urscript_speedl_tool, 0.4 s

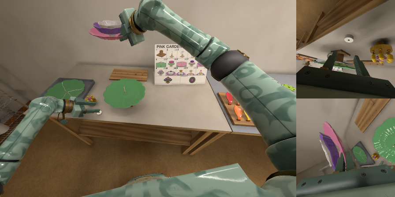R -123 162 520, -64 51 57, 36 86 -36, 4. L -313 478 345, 57 68 46, -62 -2 79, 52. Base. Camera 551, 0 76 65, 100 0 0

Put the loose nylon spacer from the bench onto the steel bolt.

speedl(in_tool([0.000, 0.000, 0.000, 0.00, 0.00, 0.00]), a=5) # right
rq_move(255) # right
speedl(in_tool([0.006, 0.005, 0.002, 0.00, 0.00, -0.06]), a=5) # left
rq_move(134) # left
set_base([0.000, 0.000, 0.000])
